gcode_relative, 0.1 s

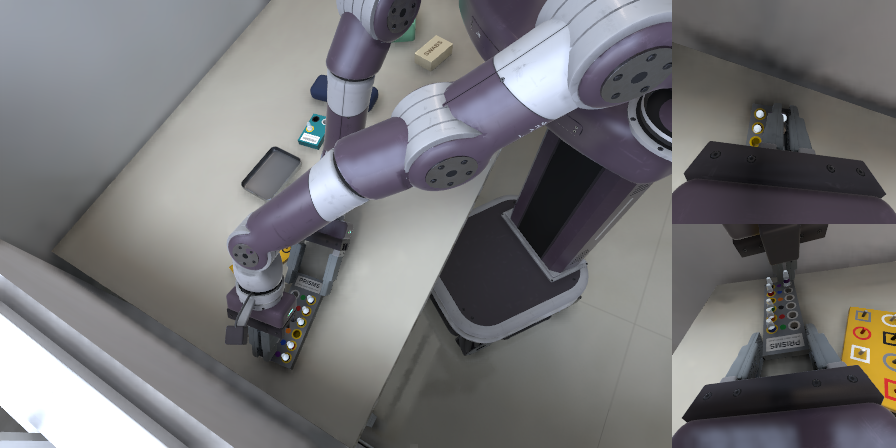R 547 53 21, 64 63 -45, 70 -71 0, 60. L 654 136 41, 36 34 -87, 71 -71 1, 9. Camera 499 356 722, -5 -48 -87, -91 39 -16

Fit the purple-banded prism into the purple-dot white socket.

T1 G91 G1 X0.0 Y0.0 Z0.0 A0.0 B0.0 C0.0 S49.6
T2 G91 G1 X0.0 Y0.0 Z0.0 A0.0 B0.0 C0.0 S4.9
